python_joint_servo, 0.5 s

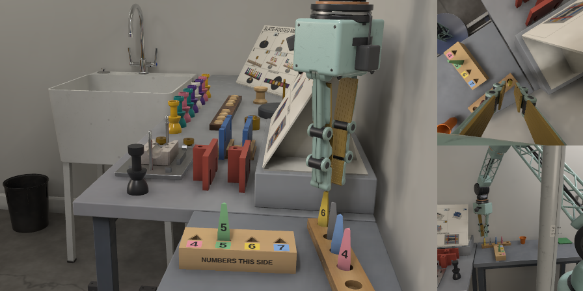R joints -31 44 95 0 42 70, 735 426 111, -1 0 -100, 63 78 0, 26. Torso joints 164. Camera 664 -353 375, -13 95 -28, 99 14 1
arm.servo_j([-0.542, 0.761, 1.658, 0.003, 0.728, 1.221])
arm.gripper.move(0.026)
torso.move(0.164)

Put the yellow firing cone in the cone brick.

arm.servo_j([-0.542, 0.773, 1.666, 0.003, 0.703, 1.229])
